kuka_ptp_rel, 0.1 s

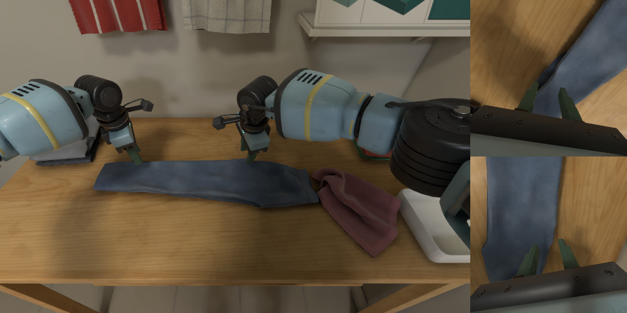R joints 115 6 -103 56 -89 69 -59, 654 -36 72, 18 7 -98, 92 33 19, 38. L joints 107 34 -85 62 84 -80 -38, 654 286 68, 9 -6 -99, -91 -42 -6, 40. Torso joints 411. Base. Head 0 45. Camera 193 0 520, 71 0 -71, 0 -100 0

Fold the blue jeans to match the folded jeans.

R: PTP_REL {A1 0.20, A2 0.78, A3 0.16, A4 1.11, A5 -0.05, A6 -0.14, A7 -1.82}
R: GRIP(41.2)
L: PTP_REL {A1 0.02, A2 0.03, A3 0.31, A4 -0.46, A5 0.28, A6 -0.40, A7 1.88}
